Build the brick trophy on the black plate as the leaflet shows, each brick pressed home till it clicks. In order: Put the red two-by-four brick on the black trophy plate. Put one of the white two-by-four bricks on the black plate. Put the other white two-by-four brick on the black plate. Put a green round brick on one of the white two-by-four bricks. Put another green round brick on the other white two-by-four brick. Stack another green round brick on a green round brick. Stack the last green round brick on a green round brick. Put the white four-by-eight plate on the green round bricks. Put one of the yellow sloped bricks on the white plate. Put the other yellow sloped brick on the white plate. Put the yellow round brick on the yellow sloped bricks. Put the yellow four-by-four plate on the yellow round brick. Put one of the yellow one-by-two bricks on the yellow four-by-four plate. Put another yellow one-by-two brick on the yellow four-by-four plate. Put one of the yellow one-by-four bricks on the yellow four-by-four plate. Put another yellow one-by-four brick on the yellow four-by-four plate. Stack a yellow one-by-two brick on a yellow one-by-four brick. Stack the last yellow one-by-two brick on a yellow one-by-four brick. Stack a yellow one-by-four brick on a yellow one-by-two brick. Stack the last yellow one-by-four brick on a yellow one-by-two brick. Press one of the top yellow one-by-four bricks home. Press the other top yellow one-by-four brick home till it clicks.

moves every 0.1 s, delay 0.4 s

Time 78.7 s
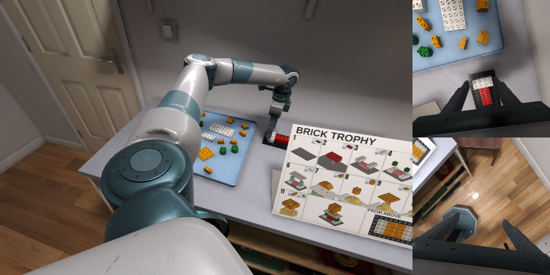C541 R613590199500600500537500407128e610535115 L574637414500600500551500586071e493557392 E568541

L455496498499523500500
L456497498499523501500
L456498499500523501500
L456498499500523500500
L455498499500523500500
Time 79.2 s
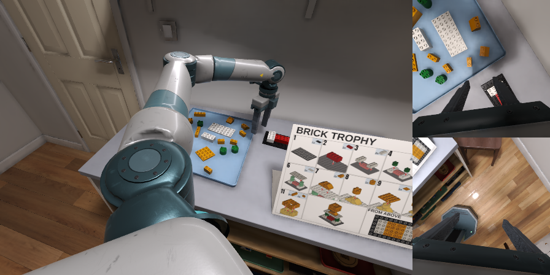C541 R613590199500600500537500407128e611535115 L558633414501600500577499564068e478556393 E568541

L455497499500523500500
L455497498500523500500
L456497498500523501500
L456498499500523501500
L456498499500523501500
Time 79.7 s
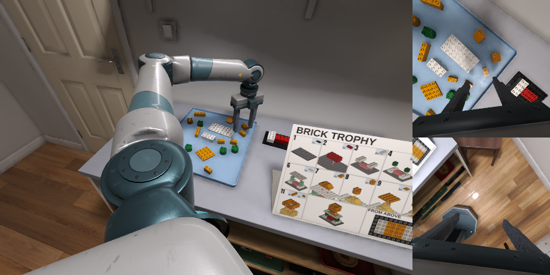C541 R613590199500600500537500407128e611535115 L538632415501600500595499531068e456556390 E568541

Re501501501 L455499499499523500500e464503486
L456500498499523500500
L458503498500523500500
L462506498500523500500
L469508499500523500500
